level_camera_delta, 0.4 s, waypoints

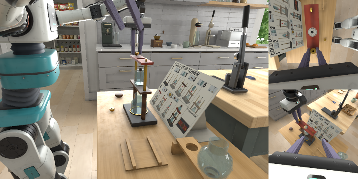R -15 -5 640, 41 79 46, 75 0 -67, 80. L 14 118 877, -1 100 1, -94 0 -35, 27. Base. Camera 448, 1 35 94, 100 -3 0

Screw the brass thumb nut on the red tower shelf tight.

R500501500 L501500500500600500491 B500500500
